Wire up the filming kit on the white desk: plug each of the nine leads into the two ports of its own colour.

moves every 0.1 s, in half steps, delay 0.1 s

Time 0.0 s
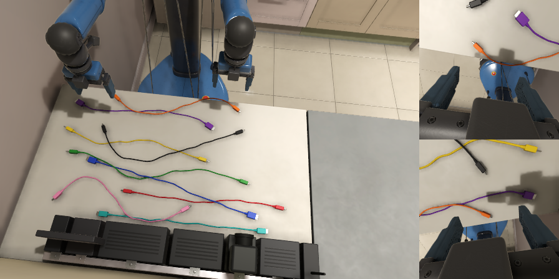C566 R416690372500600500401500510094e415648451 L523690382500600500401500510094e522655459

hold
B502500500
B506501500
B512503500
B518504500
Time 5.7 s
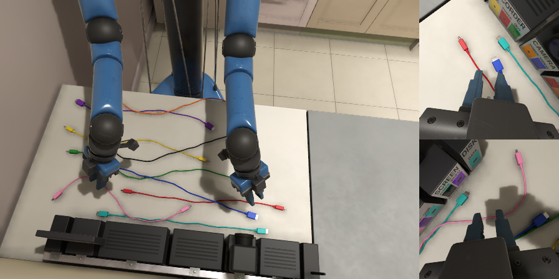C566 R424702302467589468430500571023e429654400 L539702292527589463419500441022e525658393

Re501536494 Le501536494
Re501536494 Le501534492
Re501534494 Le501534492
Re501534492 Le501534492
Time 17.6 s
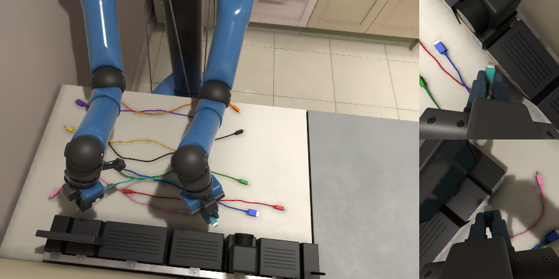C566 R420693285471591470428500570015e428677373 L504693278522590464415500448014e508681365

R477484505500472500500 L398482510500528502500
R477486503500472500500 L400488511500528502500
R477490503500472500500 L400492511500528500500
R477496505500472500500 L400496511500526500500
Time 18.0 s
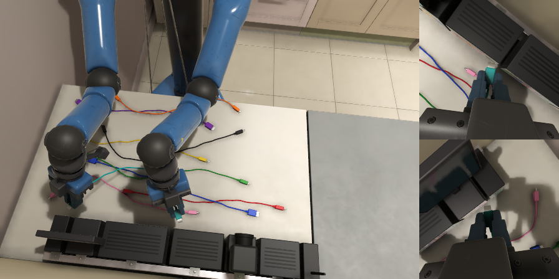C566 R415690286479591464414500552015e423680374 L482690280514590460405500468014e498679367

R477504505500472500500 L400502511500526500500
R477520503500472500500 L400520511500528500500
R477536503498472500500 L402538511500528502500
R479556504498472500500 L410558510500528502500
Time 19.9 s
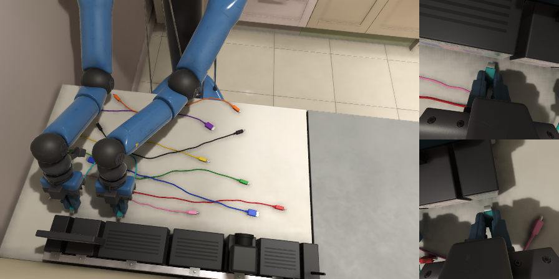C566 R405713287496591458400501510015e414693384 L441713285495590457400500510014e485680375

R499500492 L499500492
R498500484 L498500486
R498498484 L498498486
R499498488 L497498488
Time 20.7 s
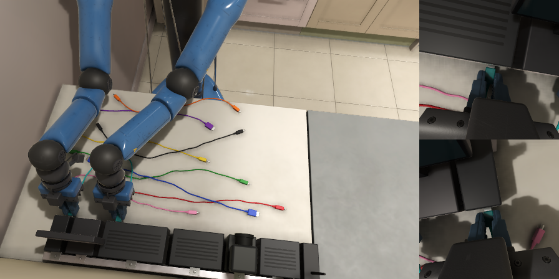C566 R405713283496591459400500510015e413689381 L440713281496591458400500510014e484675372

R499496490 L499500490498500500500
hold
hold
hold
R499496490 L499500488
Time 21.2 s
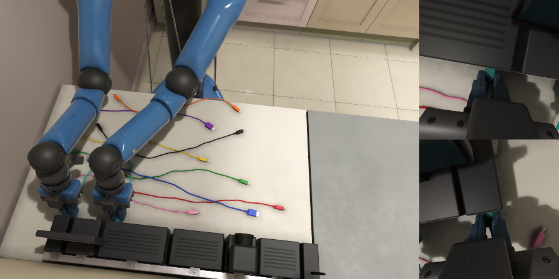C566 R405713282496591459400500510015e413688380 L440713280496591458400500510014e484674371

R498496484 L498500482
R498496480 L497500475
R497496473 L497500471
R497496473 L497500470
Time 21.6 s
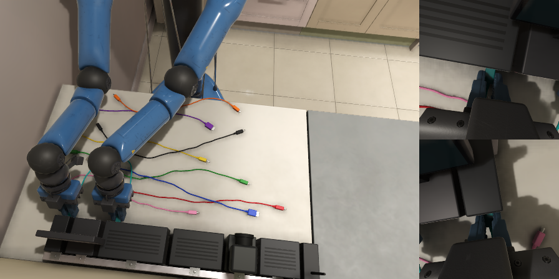C566 R405713282496591460400500510015e413687379 L440713280497591459400501509014e484671370

R497496477 L497500473
R499496492 L497500488
R499496508 L500500504
R501496510 L501500506
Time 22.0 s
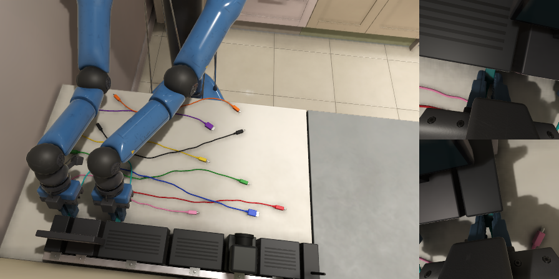C566 R405713282496591460400500510015e413687380 L440713280497591459400501509014e484672370

hold
hold
hold
hold
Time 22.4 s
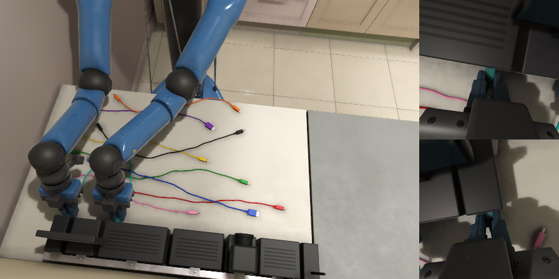C566 R405713282496591458400500510015e413689381 L440713280496590457400500510014e484675371

hold
L499498506
L501498508
hold
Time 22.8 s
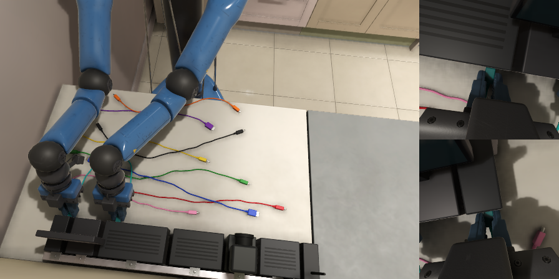C566 R405713282496591458400500510015e413689381 L440713280496590457400500510014e484675372

hold
hold
R500496502 L500496502500500500500
hold
hold
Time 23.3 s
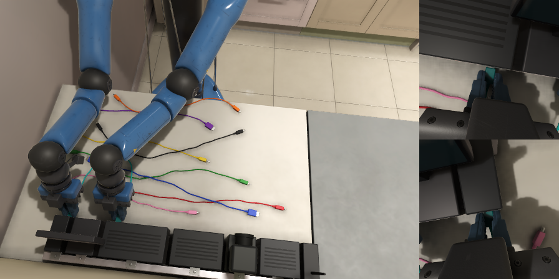C566 R405713282496591458400500510015e413689381 L440713280496590457400500510014e484676372

hold
R500498502 L500498502
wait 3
R500498502500500500510 L500498502500500500510
R500498502500500500506 L500498502500500500506
hold
hold
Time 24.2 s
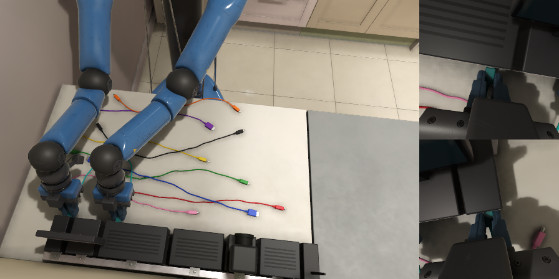C566 R405713282496591458400500510015e413689381 L440713280496590457400500510014e484675372

hold
hold
R502496500 L502496500
R502482502 L502482502
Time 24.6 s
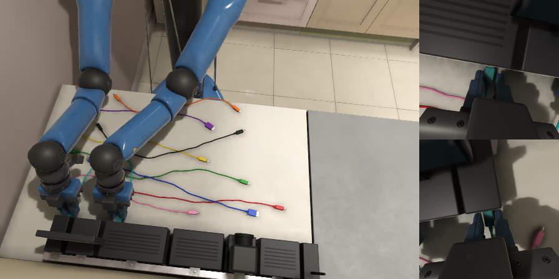C566 R405713282496591458400500510021e413689381 L440713280496590457400500510020e484675372

R501466506 L499470508
R500464516 L500466518
R501472522 L501472522
R502486516 L502486514
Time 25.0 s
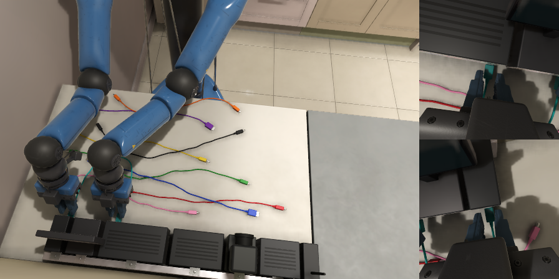C566 R405707284496591458400500510021e413689381 L440707282496590457400500510020e484676372

L502496504
L500500500
hold
hold
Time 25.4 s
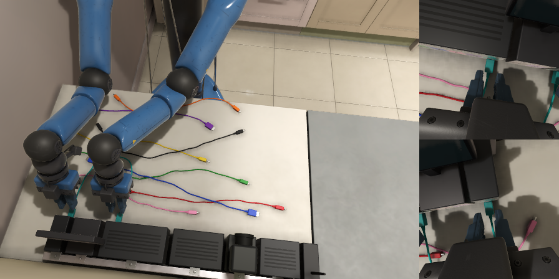C566 R405706286496591458400500510021e414689381 L440706284496590457400500510020e484677373

hold
L500498500
L500498496
hold
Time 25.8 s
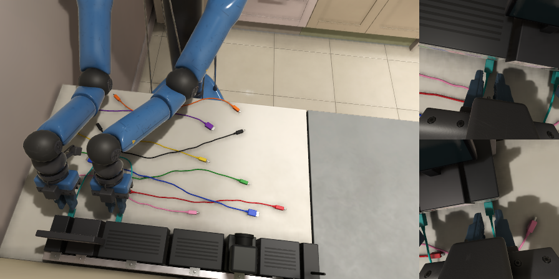C566 R405706286496591458400500510021e414689381 L440706284496590457400500510020e484677373

hold
hold
B500501500
B500507500
B500517500
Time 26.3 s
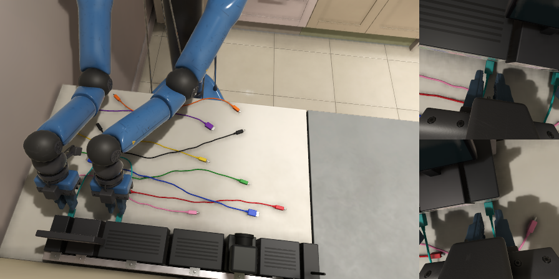C566 R405706286496591458400500510021e414689381 L440706283496590457400500510020e484677373

B500527500
B500536500
B499544500
B499551500
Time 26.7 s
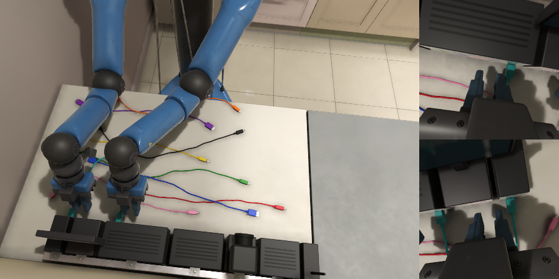C566 R418706285496591458400500510021e424689380 L453706282496590457400500510020e495677372

B500556500
B500561500
B500564500
B500566500
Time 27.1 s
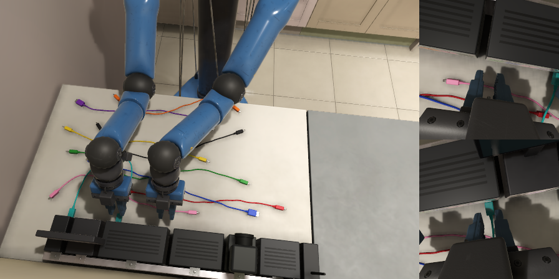C566 R444706282496591458400500510021e449689378 L479706280496590457400500510020e520677369

B500566500
B499565500
B499562499
B500558499
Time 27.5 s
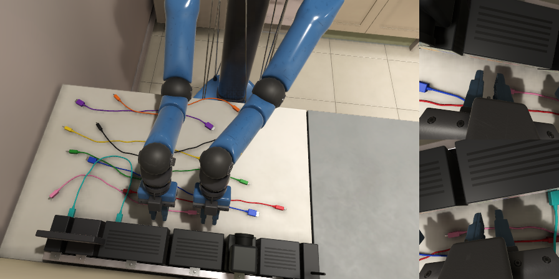C566 R474706279496591458400500510021e479689375 L509706277496590457400500510020e549677366

B500554500
B499548500
L498500500 B499540500
B500531500
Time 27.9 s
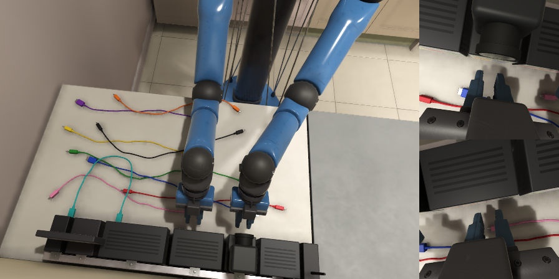C566 R497706277495591458401500510021e503689372 L532706274495590457401500510020e574677364

B500522500
B500513500
hold
hold
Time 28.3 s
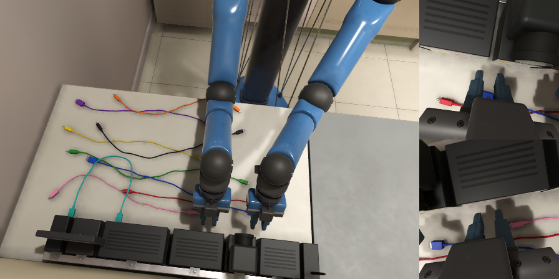C566 R506706276495591458401499510021e514689371 L541706273495590457401500510020e584677363

hold
hold
hold
hold
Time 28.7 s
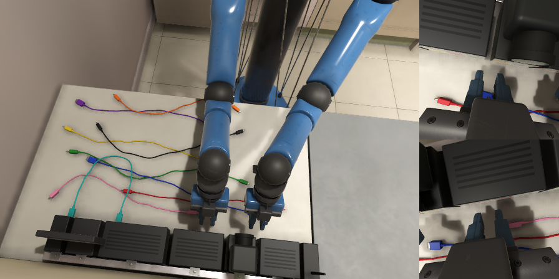C566 R505706276496591458400500510021e513689371 L540706274496590457401500510020e584677363

hold
hold
hold
R494498503500508500500 L502498502500492500500
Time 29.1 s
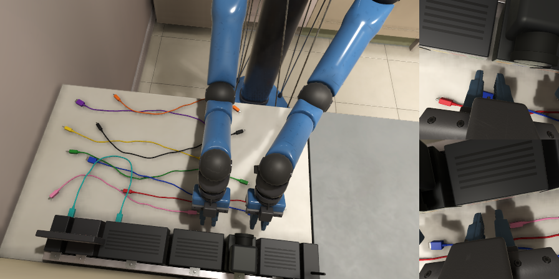C566 R505706276496591458400500510021e514689371 L540706273496590457400500510020e584677363

R485498508500518500500 L506498505498484500500
R472500513500526500500 L509500509498478500500
R460500520500534500500 L513500512498470500500
R451500523500538500500 L515498512496466500500
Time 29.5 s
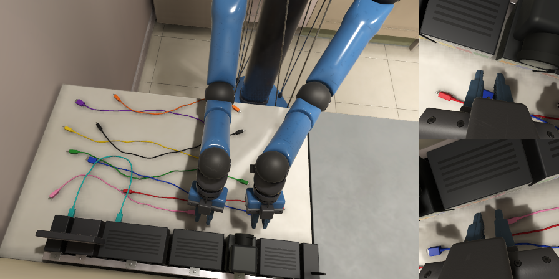C566 R501706278489591459403500525021e513690372 L542706275502590456400500496020e583677364

R449498522500538500500 L517500514496466500500
R449498522500536500500 L517500514496468500500
R451500523500536500500 L517500514498468500500
R449500522500538500500 L517500514498466500500
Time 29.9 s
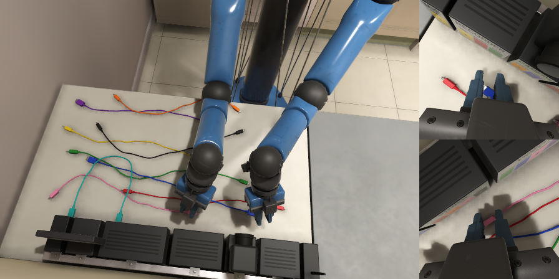C566 R489706283478591464415500552021e511691373 L545706278514588455404500471020e582678366

R449500522500538500500 L517500514496466498500
R449500524500536502500 L517500514496468498500
R449500524500536502500 L517500514498468498500
R451500523500538500500 L517500514498466498500
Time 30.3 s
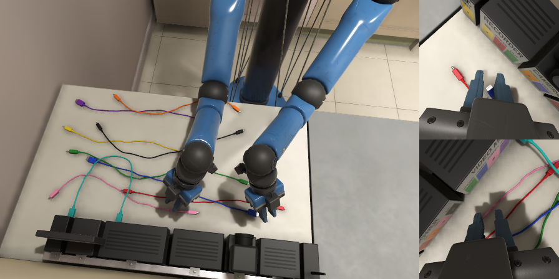C566 R478706289468590471433500574021e509692374 L549706281526587458415500447020e580678366

R451502523500538500500 L517502514498466498500
R449504522500536500500 L517502514498468498500
R449502522500536500500 L517502512498468498500
R449502522500536500500 L517502514498466498500
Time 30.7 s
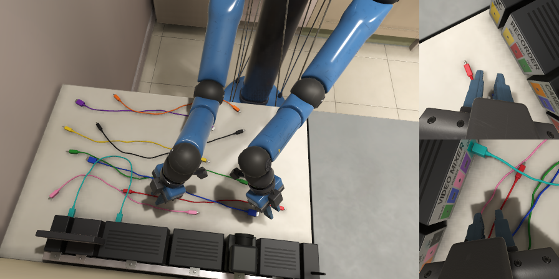C566 R467707294462590481457500590021e505691374 L553706284537586465432500427020e579675366

R449502524500538500500 L517502514498466498500
R451502525500538500500 L517502514498468498500
R451502523500536500500 L517502514498468498500
R453502521500536500500 L515500512498468498500
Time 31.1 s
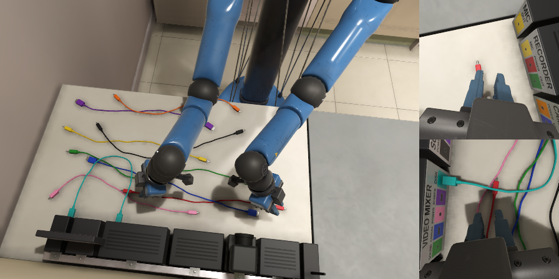C566 R455707299458591493485501599021e501688373 L557707287546585475453500412020e577671364

R456502519500536500500 L515502512498468498500
R468500514500528500500 L511502509500474498500
R481500510500520500500 L507500507500482498500
R491500505500510500500 L504498502500490500500
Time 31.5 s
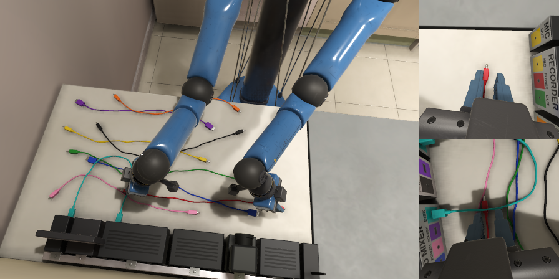C566 R447708303458591503509500600021e496684371 L559708289552584485473500404020e576666362

hold
L500498500500500500500
hold
hold
hold
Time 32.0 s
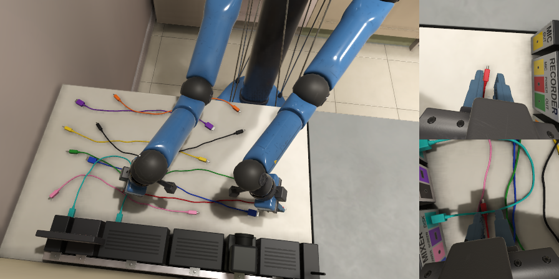C566 R446708303458591505512500599021e495683371 L559707289553584486476500403020e576663361

R502500498 L500500500
L500502500
hold
hold
L500498500
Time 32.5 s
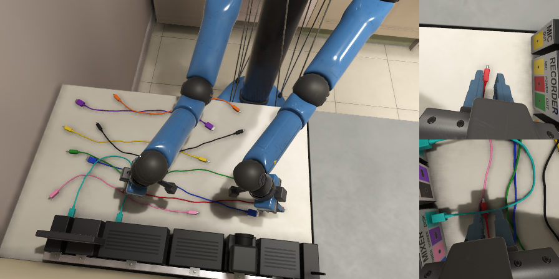C566 R446708303458591505512500599021e495683370 L559708289553584486476500403020e576663361

hold
R504504498 L502504500
R509510493500496500500 L506512503500498500500
R511522491500494500500 L508524503
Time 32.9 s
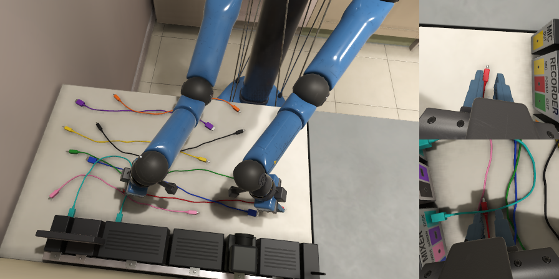C566 R447709302458591504511501599021e496683370 L560708289553584487476500403020e576663361

R509538491500494500500 L506540501500498500500
R507542493500496500500 L504544500
R502532498500498500500 L500532502
R498518502 L500518502
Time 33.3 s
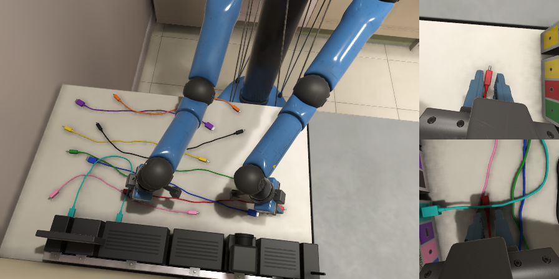C566 R449716300458591503508500600021e497685371 L561717289553584487477500403020e577665361

R494506501
R490500501
R486500502
R486502502
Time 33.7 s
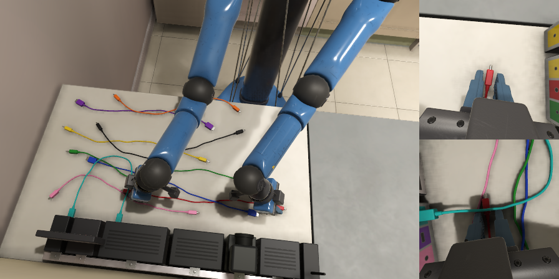C566 R447718301458591503507500600021e497686372 L561718289553584487477500403020e577665361

R488500501
R492500501
hold
hold
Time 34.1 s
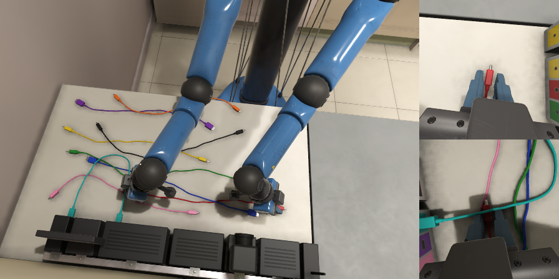C566 R444719301458591503507500600021e495685372 L561718289553584487477500403020e577665361

R500498500 L500500500500500500479
hold
hold
hold
hold
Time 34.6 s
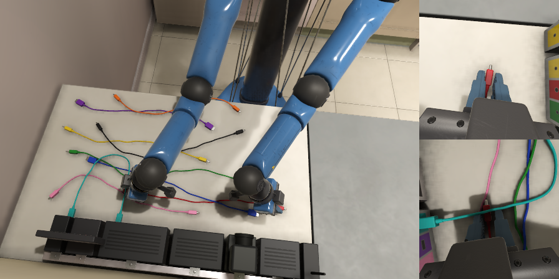C566 R444718301458591503507500600021e495685372 L561718289553584487477500403011e577665361

hold
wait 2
R496500502
R492500501502500500490
R492498501502500500490
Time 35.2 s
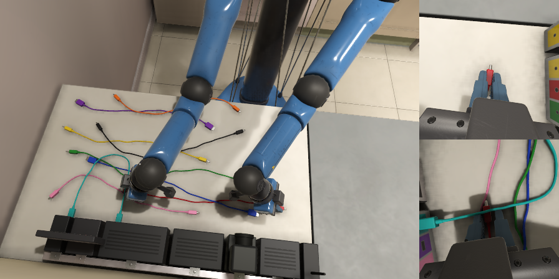C566 R444719301458591503507500600021e495685372 L561718289553584487477500403010e577665361

R498498500500500500490
hold
R500500500500500500489
R500500502
hold
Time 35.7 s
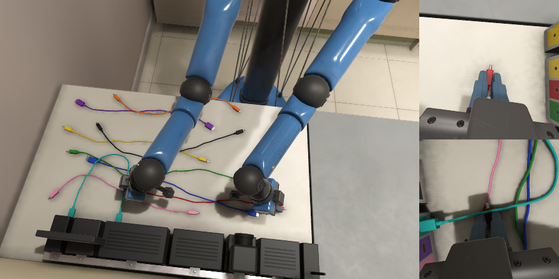C566 R443718301458591503507500600011e495684372 L561718289553584487477500403010e577665361

hold
R504496500 L500494500
R518484500 L500476500
R534470498 L500456500500502500500
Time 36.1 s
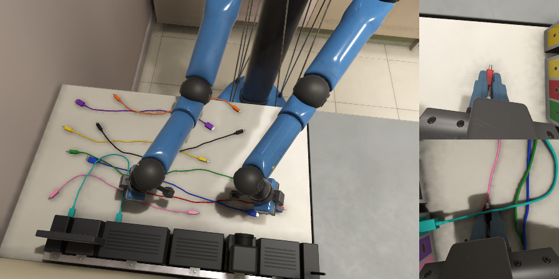C566 R443718301458591504507500600010e495685372 L561718289553584487477500403010e577665361

R547452497 L498448498500510500500
R551438496500498500500 L498448496500520500500
R547440493500488500500 L499462492500526500500
R543452491500478500500 L497480488500528500500
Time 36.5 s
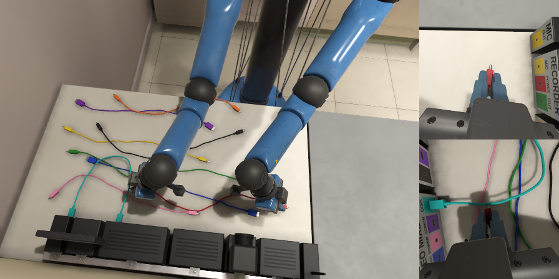C566 R453708300458591503507500600010e499684370 L560707288552584483469500405010e577668362

R544474487500472500500 L496492485500530498500
R544492483500468500500 L495498487500530498500
R546498481502464500500 L497500488500530500500
R548500481500464500500 L498498486498530500500
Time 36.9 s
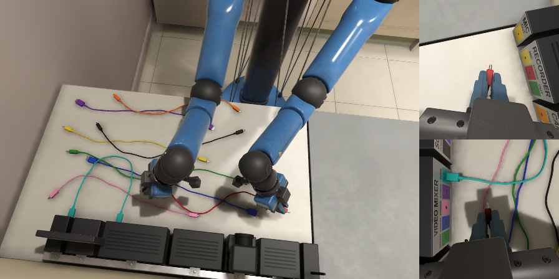C566 R463702297458590494486500599010e503685370 L559705285547584472448500414010e579673364

R548500481500464500500 L498498486498530500500
R548500481500464500500 L497500488500532500500
R549500479500464500500 L495500487500532500500
R549498479500464500500 L495500487500530500500
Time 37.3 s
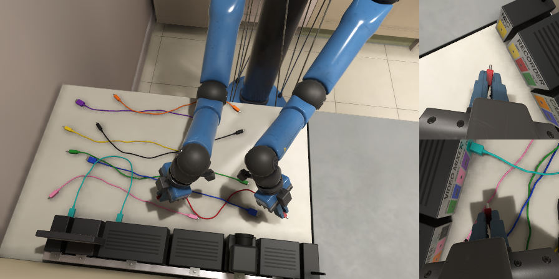C566 R473702293461590483459499591010e508688371 L559705282539584461429500429010e581679367

R548498481500464500500 L495500487500530500500
R548500481500464500500 L497500488500530500500
R546500481498466498500 L497498488500530500500
R547500479498464498500 L498498486498530500500
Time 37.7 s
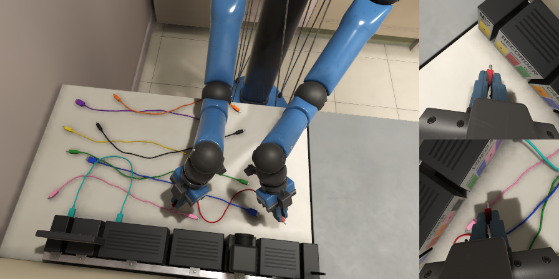C566 R484702288467590473435499576010e512690372 L558705279529584453415500448010e584683368

R549500479500464500500 L496500485498530500500
R548498481500464500500 L495500487500530500500
R548498481500464500500 L495498487500530500500
R548500481500464500500 L497500488500530500500
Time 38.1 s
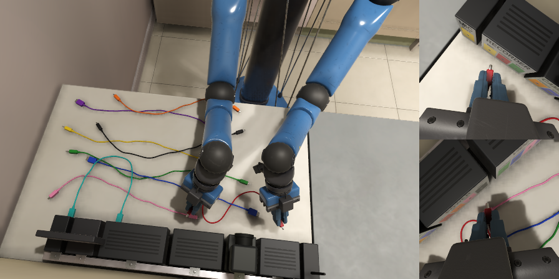C566 R495702283476590464417500555010e514690372 L557705276517583447405500469010e588686369

R549500479500464500500 L496500485500530500500
R546500481498466500500 L495500487500530500500
R544508483498466500500 L497502488500530500500
R538520484500466500500 L497508490500530502500
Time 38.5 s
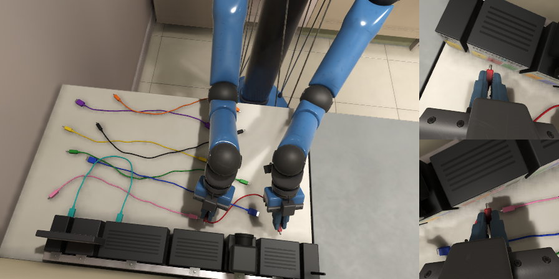C566 R506702279487590459405500530010e517690372 L556705273505583445400500492010e591688368

R525536491500474498500 L499522494500522502500
R515546496500484498500 L498534496500512500500
R504540498 L498532500
R500526500 L500522500500502500500
